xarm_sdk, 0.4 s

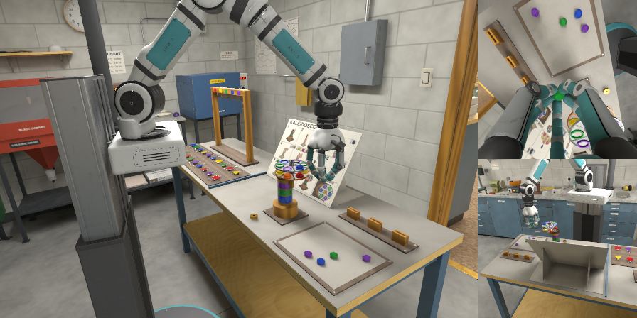R 570 -181 195, 0 0 -100, -40 91 0, 17, tips 0 -15 147, 16 -6 147, 10 15 147, -10 13 147, -14 -5 146. Base. Camera 121 -896 535, 23 92 -32, 96 -26 -6
arm.set_servo_cartesian([570.3, -181.4, 194.6, -179.8, 0.0, -156.2])
arm.set_gripper_position(91)
arm.move_thumb(0.0, -15.0, 146.9)
arm.move_index(16.1, -5.5, 147.4)
arm.move_middle(10.4, 14.8, 147.0)
arm.move_ring(-9.8, 13.1, 147.0)
arm.move_little(-14.2, -4.5, 146.4)
base.move(0.0, 0.0, 0.0)

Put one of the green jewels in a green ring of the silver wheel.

arm.set_servo_cartesian([525.9, -120.6, 251.5, -180.1, -0.3, -149.7])
arm.set_gripper_position(12)
arm.move_thumb(0.0, -5.5, 141.8)
arm.move_index(1.5, -0.8, 139.2)
arm.move_middle(2.3, 2.7, 139.8)
arm.move_ring(-0.2, 1.8, 139.0)
arm.move_little(-3.3, -0.7, 139.7)
